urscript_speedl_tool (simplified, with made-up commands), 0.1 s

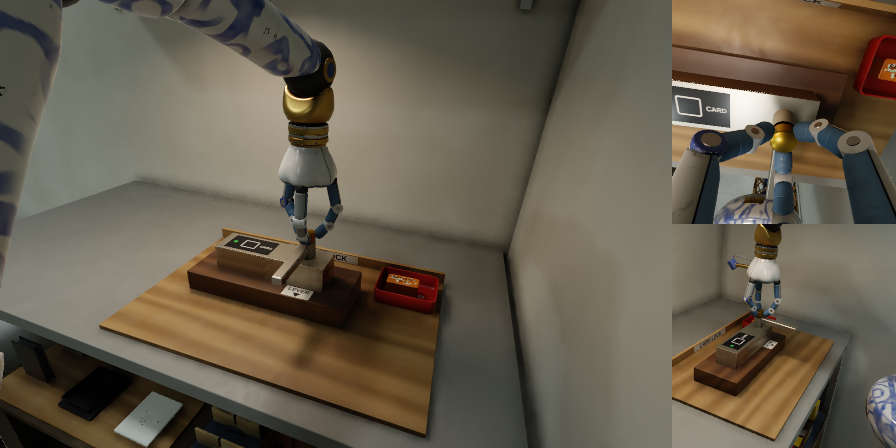R -37 266 526, 0 100 0, 76 0 -65, 20, tips 0 -19 146, 16 9 146, -15 8 146. Camera 411, 2 43 90, 100 -4 0

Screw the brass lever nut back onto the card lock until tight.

speedl(in_tool([0.005, 0.000, 0.004, -0.02, -0.02, 2.07]), a=5)
rq_move(245)
set_thumb([0.000, 0.000, 0.000])
set_index([0.000, 0.000, 0.000])
set_middle([0.000, 0.000, 0.000])
